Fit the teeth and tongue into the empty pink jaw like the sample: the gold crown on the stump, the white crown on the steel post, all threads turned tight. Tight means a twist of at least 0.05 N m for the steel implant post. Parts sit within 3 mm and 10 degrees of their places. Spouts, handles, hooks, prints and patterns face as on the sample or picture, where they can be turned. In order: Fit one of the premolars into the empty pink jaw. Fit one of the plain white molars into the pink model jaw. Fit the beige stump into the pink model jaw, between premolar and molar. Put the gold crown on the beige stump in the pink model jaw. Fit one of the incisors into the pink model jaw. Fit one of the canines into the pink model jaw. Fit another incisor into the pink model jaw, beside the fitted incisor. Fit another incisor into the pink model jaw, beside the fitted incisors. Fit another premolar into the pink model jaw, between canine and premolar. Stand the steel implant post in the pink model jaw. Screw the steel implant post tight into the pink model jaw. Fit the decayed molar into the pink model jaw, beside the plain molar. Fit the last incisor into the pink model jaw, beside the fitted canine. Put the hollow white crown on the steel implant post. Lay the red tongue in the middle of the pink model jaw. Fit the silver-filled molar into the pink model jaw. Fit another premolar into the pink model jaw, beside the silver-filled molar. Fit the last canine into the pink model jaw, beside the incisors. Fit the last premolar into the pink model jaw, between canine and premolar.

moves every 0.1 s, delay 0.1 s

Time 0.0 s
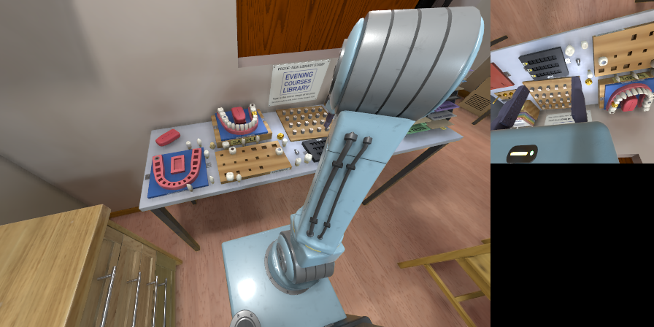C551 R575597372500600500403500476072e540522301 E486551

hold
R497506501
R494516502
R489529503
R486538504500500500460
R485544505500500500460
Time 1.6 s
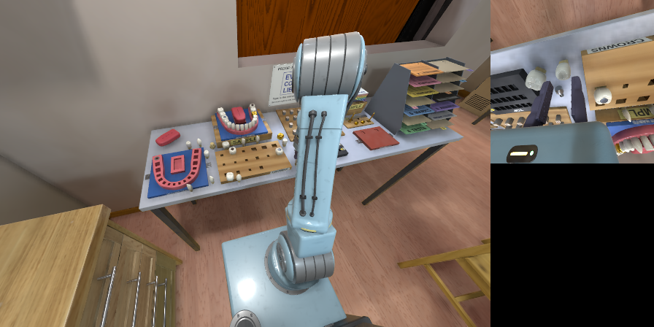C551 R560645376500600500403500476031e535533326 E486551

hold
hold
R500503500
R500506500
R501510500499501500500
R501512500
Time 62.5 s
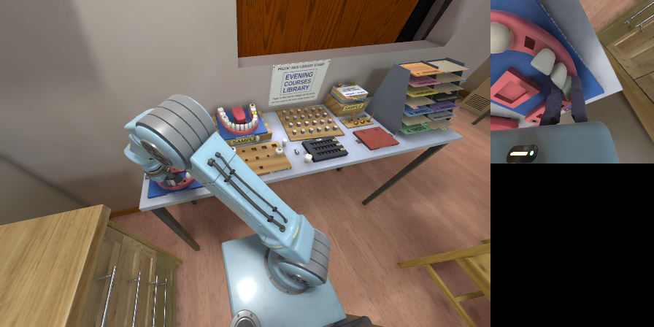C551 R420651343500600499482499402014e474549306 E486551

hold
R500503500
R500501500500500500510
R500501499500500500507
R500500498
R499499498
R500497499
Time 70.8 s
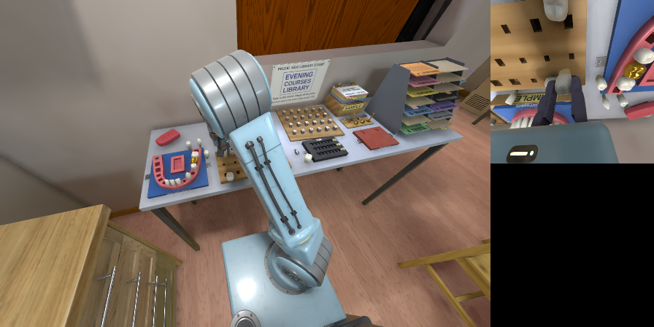C551 R473635373500600500405500468023e496535311 E486551

R451498480500526500500
R452499481500525500500
R452502481500525500500
R460509484500521500500
R469516488500516500500
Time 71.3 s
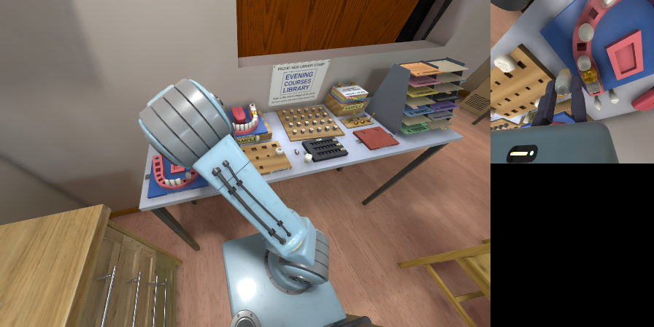C551 R447635363500600500401500514023e481541301 E486551

R483518494499509500500
R494516497499504500500
R499510499
R500504500
hold
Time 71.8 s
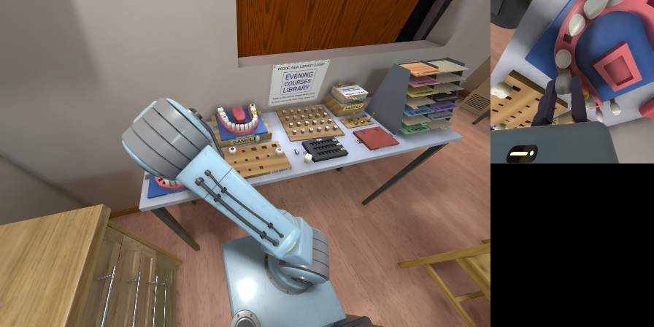C551 R440642360501600499404501526023e473547299 E486551

hold
R500502500501500501500
R500504499
R500507499501499500500
R500510500
R500512500500500500500
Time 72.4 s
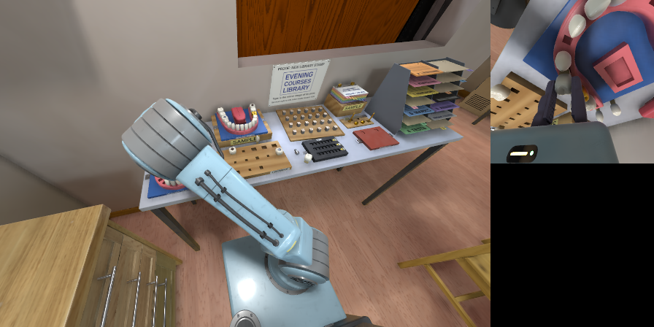C551 R440644360500600500403500526023e473547300 E486551

R500512500
R500512500
R500512500
R500508500
hold
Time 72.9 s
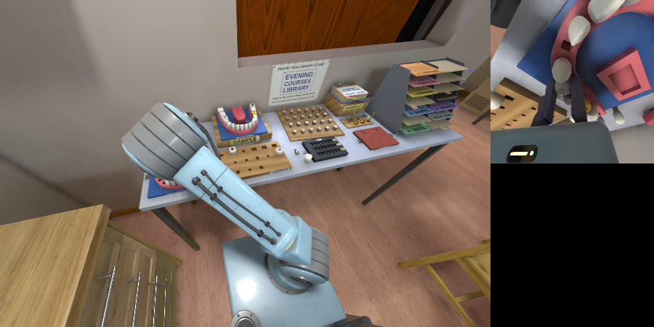C551 R441649360500600500403500526023e471549301 E486551

hold
R500503500
R500501500500500500510
R499501500501500501507
R498500500
R498499501500500500500e497502498
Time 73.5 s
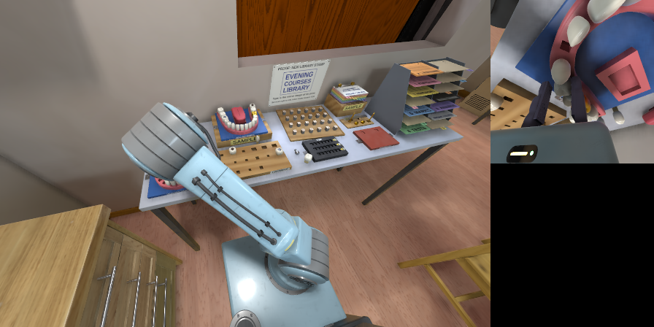C551 R440650360499600501403499526030e471549301 E486551

R499498501
R500490500
R503481500
R512477503501498500500
R522478506502497500500
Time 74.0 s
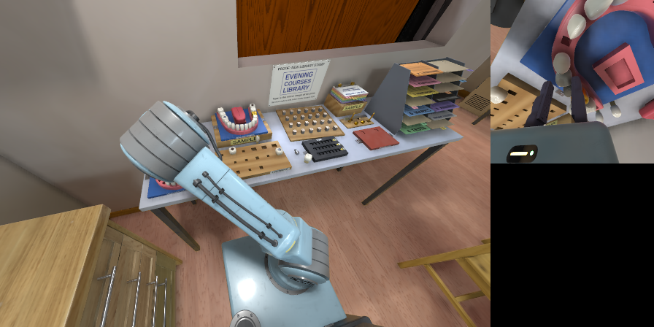C551 R441644360499600501403499525030e472548299 E486551

R536484510503496501500
R546491513505495501500
R551496514505494501500
R551498514505494501496
R551499514505494501500
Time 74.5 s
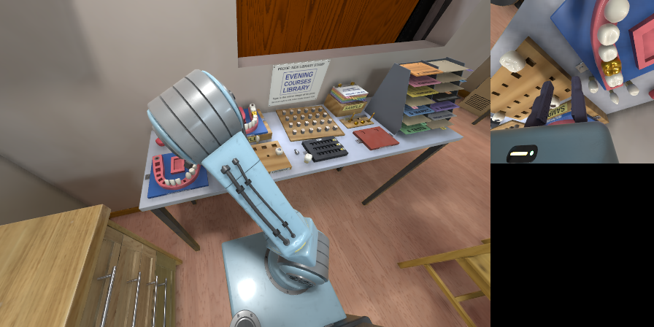C551 R463638366497600508401496516030e485538300 E486551

R549499514505494500500
R550499514505494500500e525490508
R550499514505494500500
R551500514505494500500
R551500514505495500500
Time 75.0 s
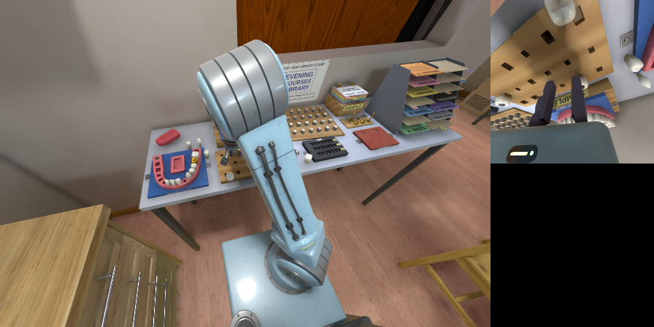C551 R490637374495598517400494504026e501531305 E486551

R550501514506495500500
R549501514506494500500
R550501514505494500500
R551502514505494499500
R548502514506495499500e527500512
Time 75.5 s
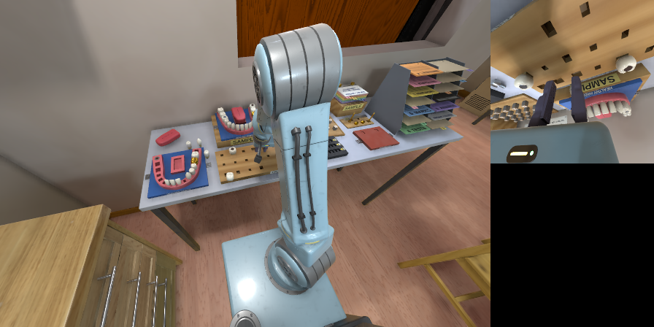C551 R518638382492596526400494493026e517528312 E486551

R548502514506495499500e523502512
R548503513505495499500e525503514
R547504513505494499500e530504514
R548507514505494499500
R545511513505495499500
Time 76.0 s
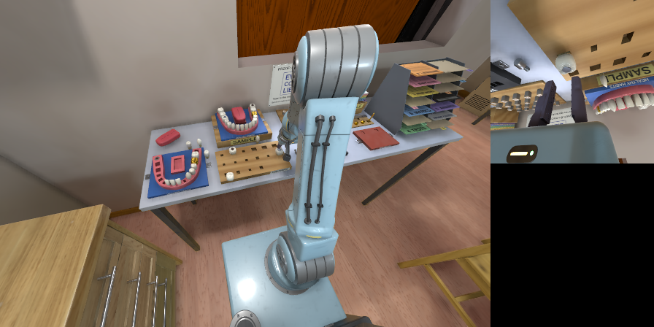C551 R544640389491593534402497482026e532529319 E486551

R541516512505496499500
R538521510505496499500
R529522508503497500500
R518518505502498500500
R509510503
